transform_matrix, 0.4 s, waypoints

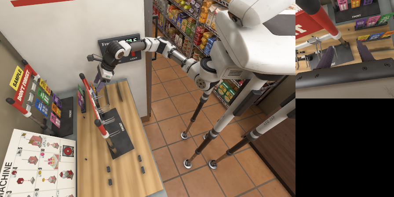R 841 85 1157, 55 28 -78, 43 -90 -2, 60. Base. Camera 529 583 1683, 5 -62 -78, -100 -6 -1
matrix: 0.714 0.427 0.555 0.841 0.326 -0.904 0.277 0.085 0.620 -0.017 -0.784 1.157; gripper: 0.060
base: 0.000 0.000 0.000

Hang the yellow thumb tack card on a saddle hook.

matrix: 0.610 0.375 0.698 0.891 0.243 -0.927 0.286 0.022 0.755 -0.005 -0.656 1.026
